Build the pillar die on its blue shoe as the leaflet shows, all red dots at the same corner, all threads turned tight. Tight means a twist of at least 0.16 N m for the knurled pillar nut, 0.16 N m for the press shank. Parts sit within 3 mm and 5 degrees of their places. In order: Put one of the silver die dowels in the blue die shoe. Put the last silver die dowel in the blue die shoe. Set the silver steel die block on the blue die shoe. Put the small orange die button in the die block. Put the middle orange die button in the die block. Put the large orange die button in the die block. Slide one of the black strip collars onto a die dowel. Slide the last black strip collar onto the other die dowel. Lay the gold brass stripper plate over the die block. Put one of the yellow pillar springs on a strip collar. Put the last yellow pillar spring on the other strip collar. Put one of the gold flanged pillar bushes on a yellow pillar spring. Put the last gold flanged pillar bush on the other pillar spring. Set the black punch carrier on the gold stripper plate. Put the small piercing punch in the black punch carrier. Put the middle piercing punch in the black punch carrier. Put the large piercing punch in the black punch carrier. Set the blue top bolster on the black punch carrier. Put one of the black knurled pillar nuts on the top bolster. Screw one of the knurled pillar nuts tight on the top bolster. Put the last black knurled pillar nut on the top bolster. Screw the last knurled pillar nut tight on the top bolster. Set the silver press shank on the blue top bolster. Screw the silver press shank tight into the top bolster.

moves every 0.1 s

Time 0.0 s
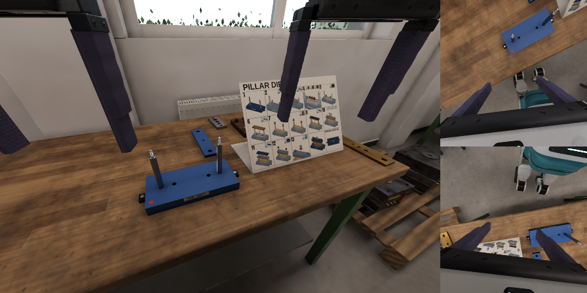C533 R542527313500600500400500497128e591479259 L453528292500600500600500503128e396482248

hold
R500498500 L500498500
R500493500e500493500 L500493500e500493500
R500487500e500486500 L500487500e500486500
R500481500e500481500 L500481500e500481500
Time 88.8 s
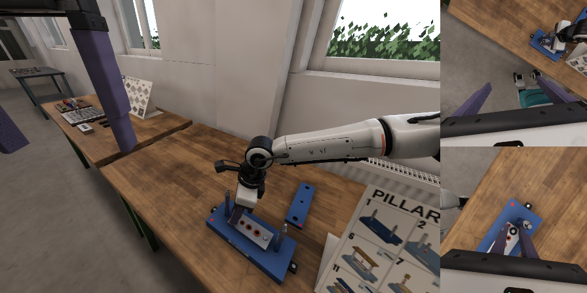C533 R510619328483598504521500598029e586525297 L453528292500600500600500503128e396482248

hold
hold
R503496501
R508490504
R519488509
R532490516499500499500
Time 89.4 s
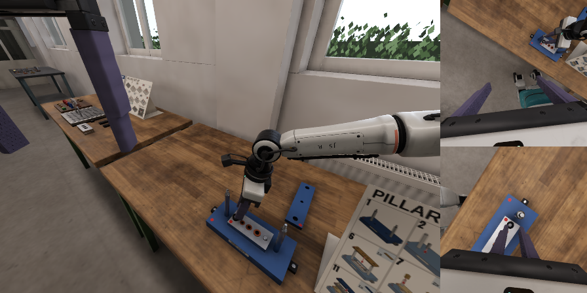C533 R517616331483599504521500598029e589524296 L453528292500600500600500503128e397482248

R544494522499500498500
R552497526e524502488
R557499527500500498500
R558500528500500498500
R558501527499500497500
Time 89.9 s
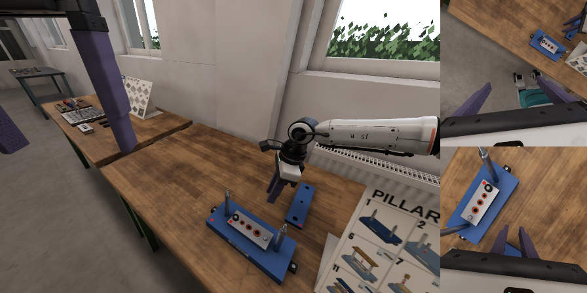C533 R546615346486599503521500598029e602527290 L453528292500600500600500503128e396482248

R558500527
R559500524500500498500
R560500520500500497500e509503493
R562500515
R563499510500500497500
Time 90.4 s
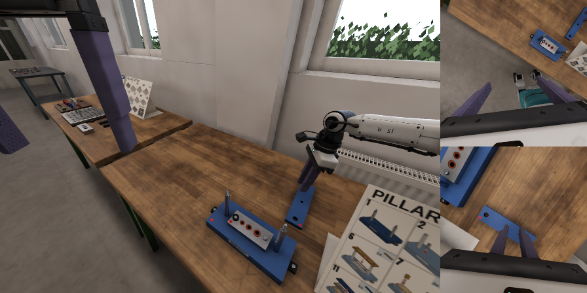C533 R575614356489599502521501598029e608531286 L453528292500600500600500503128e396482248

R564500503500500497500
R563500497
R563500489500500497500
R561500483
R559499477500500497500e520498479
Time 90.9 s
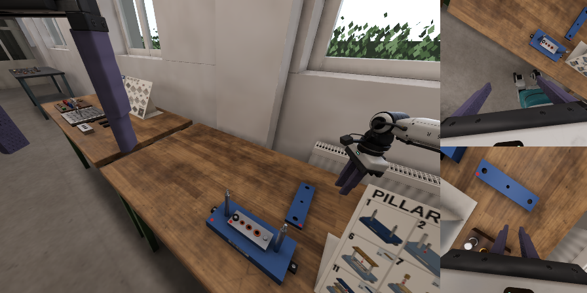C533 R613614352493600501521500598029e617534278 L453528292500600500600500503128e396482248

R557499472
R555499468499500498500
R553500465499500498500
R552500464499500498500
R551500462499500498500
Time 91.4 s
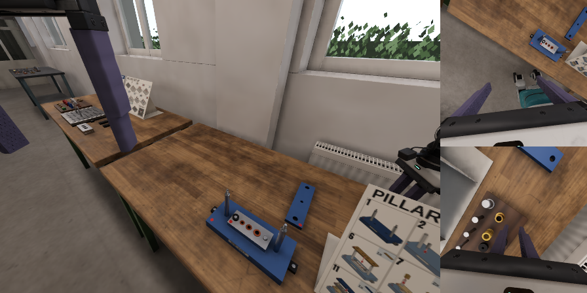C533 R643614333497600500521500598029e628534262 L453528292500600500600500503128e396482248

R551499463499500498500
R549500464499500498500
R543500468500500498500
R535500475500500498500
R524502483
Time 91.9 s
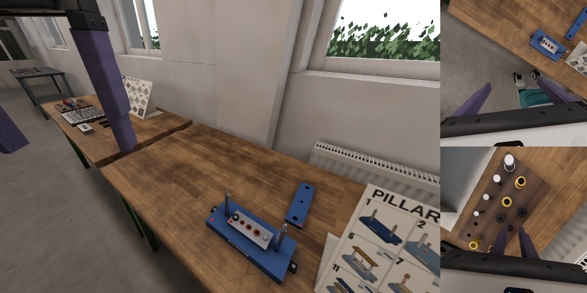C533 R666614317499600500521500598029e634537250 L453528292500600500600500503128e396482249

R512507491499500499500
R505508497
R501508500
R500505500
hold
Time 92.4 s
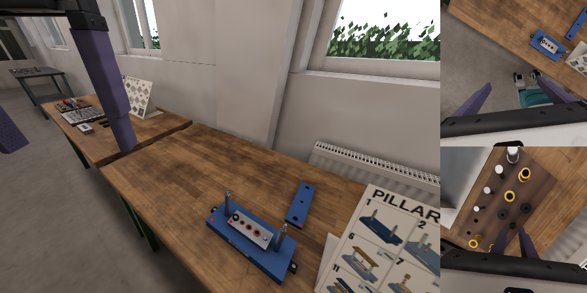C533 R668617315500600500521500598029e634538249 L453528292500600500600500503128e396482248

hold
R499508499
R498517498
R499519498
R500516499500500500470
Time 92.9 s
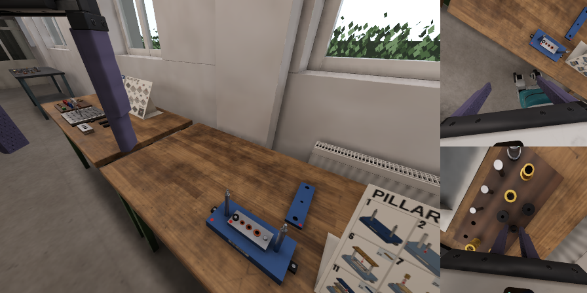C533 R667624314500600500521500598029e634539249 L453528292500600500600500503128e396482248

R500509500
hold
hold
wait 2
R500499500
R499491501
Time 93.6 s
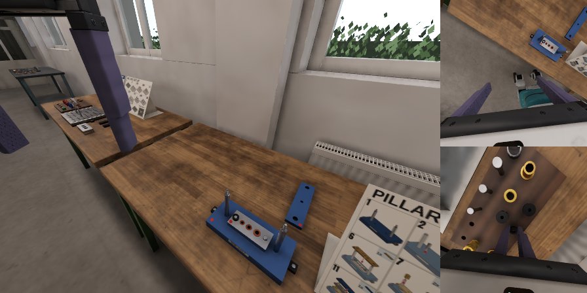C533 R667625314500600500521500598020e634540250 L453528292500600500600500503128e396482248

R497481501e500492496
R491471503500501500500
R483466506500502500500
R472469511500502500500
R462475515500503500500
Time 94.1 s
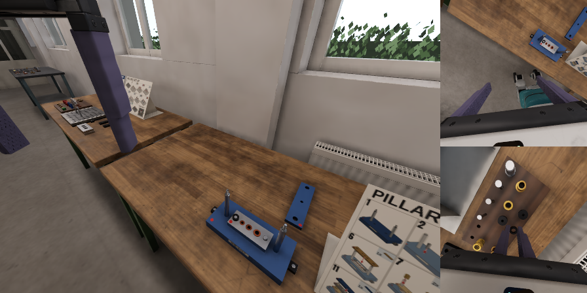C533 R662612317501600500523500597020e635536247 L453528292500600500600500503128e396482248

R452481519499504500500
R445486521499505501500
R443489522500505501500
R443489521500504501500e492488518
R442489519500504501500e490485521
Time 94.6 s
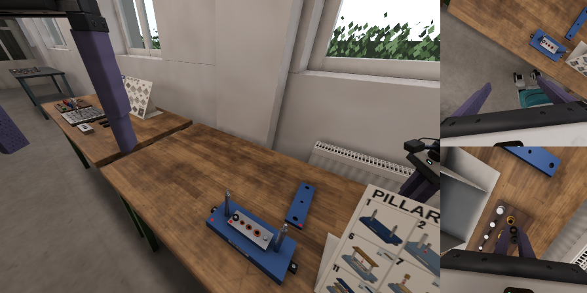C533 R631602328501600500531500595020e632532253 L453528292500600500600500503128e396482248

R440488517500505501500
R439488512500505501500
R439488507500505501500
R439488502500505501500
R439488497500505501500
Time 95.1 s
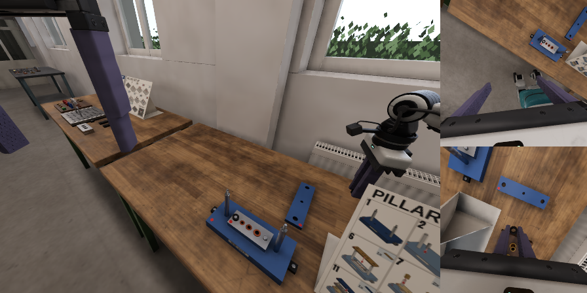C533 R601596334500600500539500592020e626526264 L453528292500600500600500503128e396482248

R440488492500505500500e487486515
R440488488500505500500e486484514
R441489484500505501500e485485514
R442489481500505501500
R444489478500505501500
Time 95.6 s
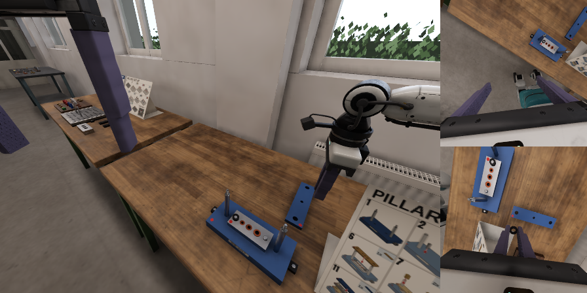C533 R565590326501600500548499588020e617518272 L453528292500600500600500503128e396482248

R444489477500505501500
R447492477499505501500
R451496479499504501500e475485516
R460506483500503501500
R469516487500503501500
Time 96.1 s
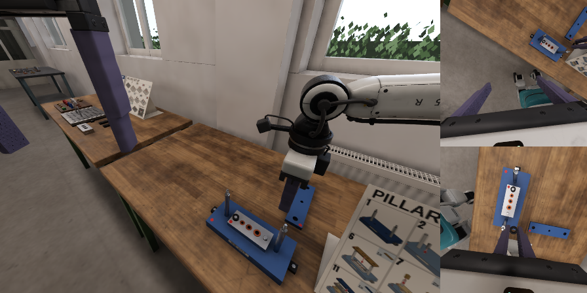C533 R538587314501600500555499583020e605511281 L453528292500600500600500503128e397482248

R479528492
R488538495
R494544498
R498544499e495516510
R500536500
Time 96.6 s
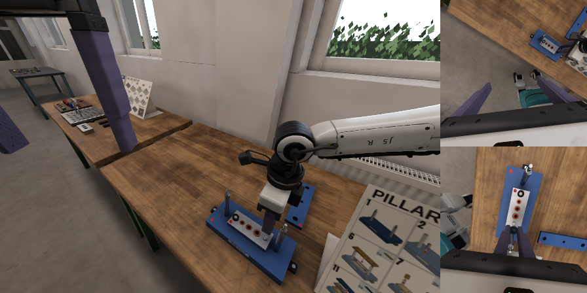C533 R532605312500600499557500582020e599518288 L453528292500600500600500503128e396482248

R501526500
R501516500
R500509500
R500504500
R500502500
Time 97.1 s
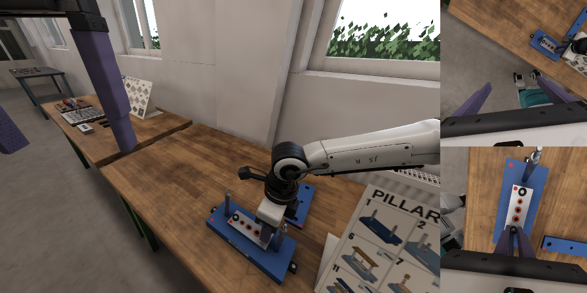C533 R532616312500600500556500583020e599521290 L453528292500600500600500503128e396482248

R500501500
hold
hold
R500500501
R500502501
R500505501
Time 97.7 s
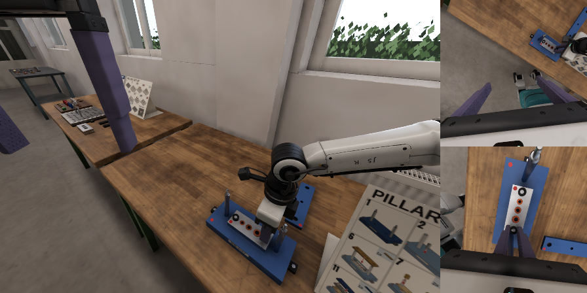C533 R532617312500600500556500583020e598522290 L453528292500600500600500503128e396482248

R500506501
R500506500
R500505499
R500505499
R500505500
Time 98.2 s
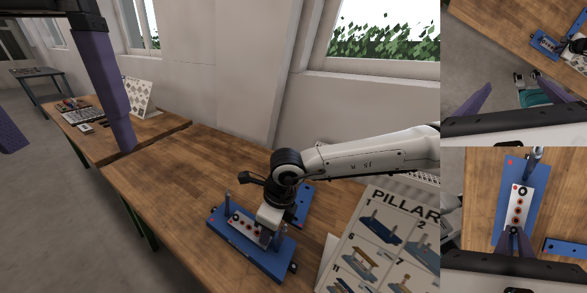C533 R532620312500600500556500583020e598523291 L453528292500600500600500503128e396482248

hold
hold
R500500500500500500510
R500500500500500500509
hold
hold
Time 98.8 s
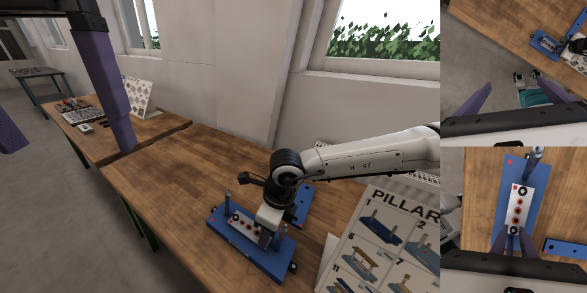C533 R532620312500600500556500583030e598524291 L453528292500600500600500503128e396482248

R500499500
R500493500
R500484500
R500473500
R500463500
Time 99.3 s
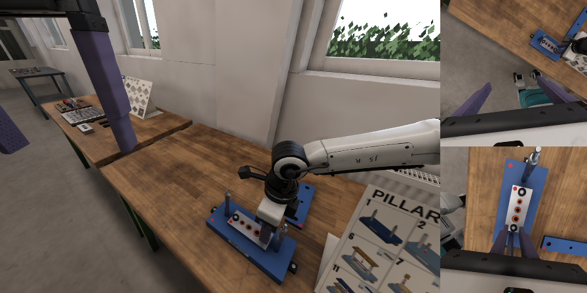C533 R532614312500600500556500583029e599521289 L453528292500600500600500503128e396482248

R500455500e503478490
R500452500e501476489
R499456500
R500463500
R500473500
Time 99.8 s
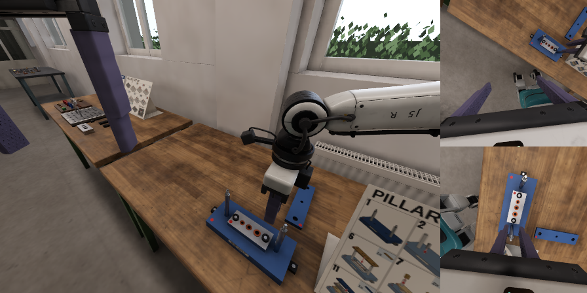C533 R532590312500600500556500583029e601510284 L453528292500600500600500503128e396482248

R500483500
R500492500
hold
hold
hold
B496500500
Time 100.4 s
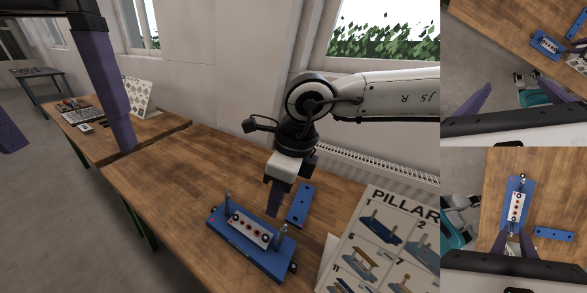C533 R532585312500600500556500583029e601509283 L453528292500600500600500503128e396482248

B486500500
B471500500
B457500500
B447500500
B443500500
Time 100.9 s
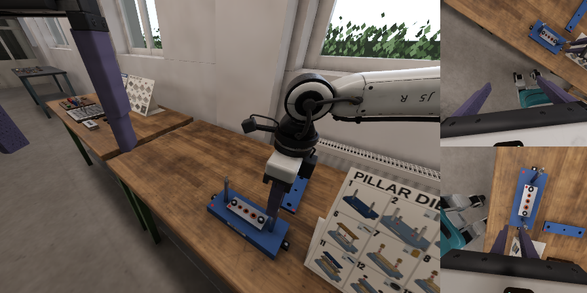C533 R532585312500600499556501583029e601509283 L453528292500600500600500503128e396482248

B445500500
B451500500
B460500500
B473500500
R500501502 B489500500
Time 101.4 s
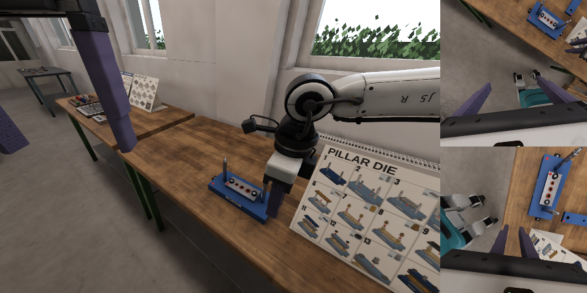C532 R532585312500600500556500583029e601509283 L453528292500600500600500503128e396482248

hold
hold
hold
hold
hold
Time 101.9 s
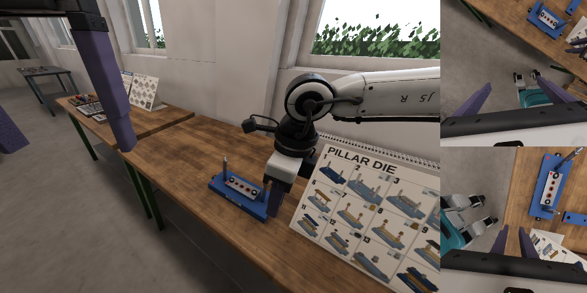C533 R532585312500600500557500582029e601509283 L453528292500600500600500503128e396482249

hold
R508503496500503500500
R519505489500507500505
R532508482500513500500
R542512477500517500509
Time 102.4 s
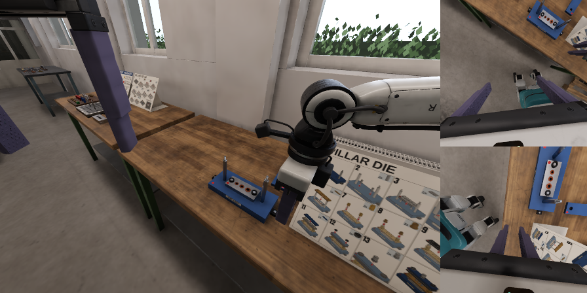C533 R537587309500600500562500578029e608511278 L453528292500600500600500503128e396482248

R549515473500519500500
R553515471500521500505e543521453
R554515469499522499500
R555516469499522499504
R555516469499522499500
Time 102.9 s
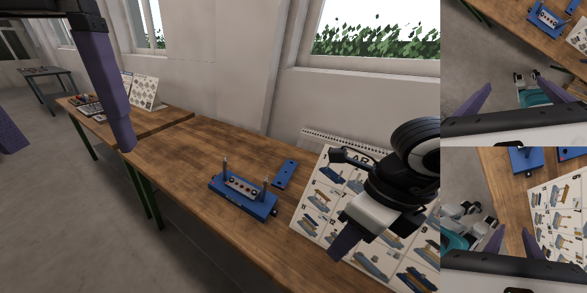C533 R568596292499600500589501545047e632526251 L453528292500600500600500503128e396482248

R556516469499521499504
R555516469500521499500
R555516469499522499505
R556516469499522498500e489537433
R557516469499522498504e484515433
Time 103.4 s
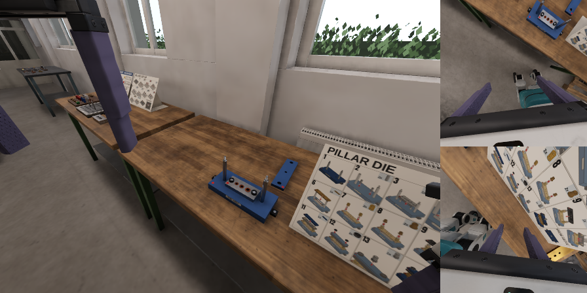C533 R597605276498600501600502506056e635555212 L453528292500600500600500503128e396482248

R557516468498522498500e482497438
R558515468499522498504e480488447
R558515469499522498500e479495454
R557515469499522499505e480502466
R556515471500521499500e483502475
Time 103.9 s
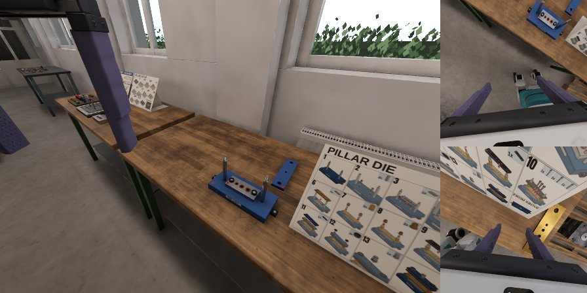C533 R628613259499600500593501464069e624554184 L453528292500600500600500503128e396482248

R553515471500520499500e486503481
R545512475500517499500e490504488
R535510481499513499500
R523510489499508498500
R511511495500504499503
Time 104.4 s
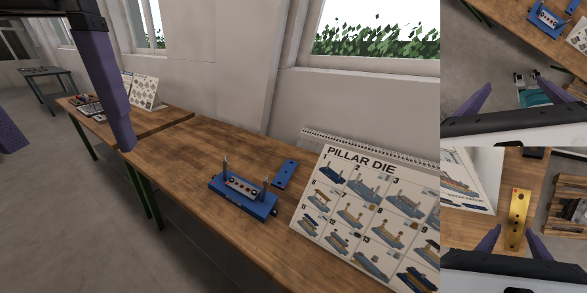C533 R648619247499600500580501440069e620555178 L453528292500600500600500503128e396482248

R504509498500502499500
R502506500
R500503501
R500501501500499500503
hold
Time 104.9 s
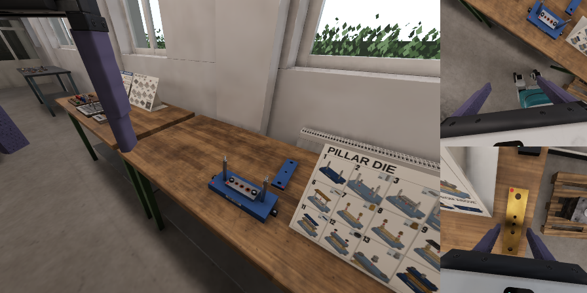C533 R650623247500600500579500439072e620555178 L453528292500600500600500503128e396482248

R500500500500500500500
hold
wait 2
R501509501
R502518502e500505501
R501520502e500507502
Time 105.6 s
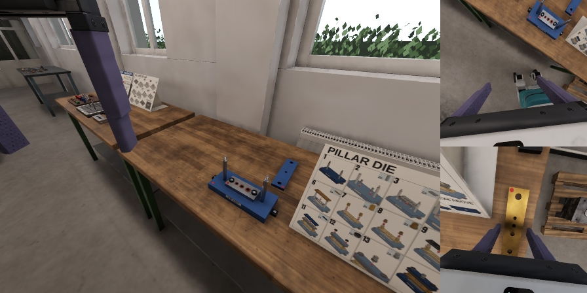C533 R650627247500600500579500439072e620556179 L453528292500600500600500503128e396482248

R501517501500500500460
R500510500500500500460
R500504500500500500460
hold
R500500500501500500460
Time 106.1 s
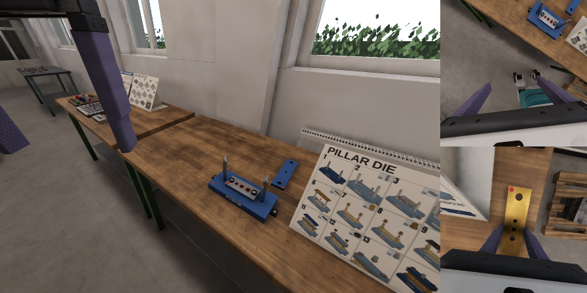C533 R650632247500600499579500439055e620557179 L453528292500600500600500503128e396482248

R500499500501500500490
R500498500500500500490
R500489500500500500490
R500477500
R500461501e500495498
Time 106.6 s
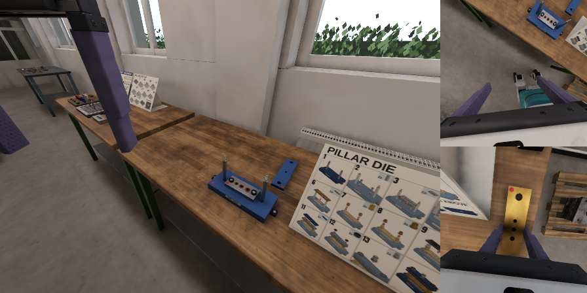C533 R650628247500600500579500439056e620556179 L453528292500600500600500503128e396482248

R499446500
R500437500e504476499
R499434500e505464500
R496437502500499500500e504457502 Le499499500
R493444506500498499500e502457502
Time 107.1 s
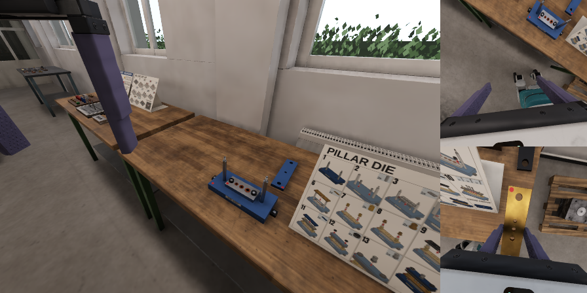C533 R650597247500600500579500439056e622542179 L453529292500600500600500503128e396482248

R485456511500496499500e501462505
R477467516500493500500e503475508
R466479522500489500500e505482511
R457488529500487500500e508484515
R450495533500485500500e513491522
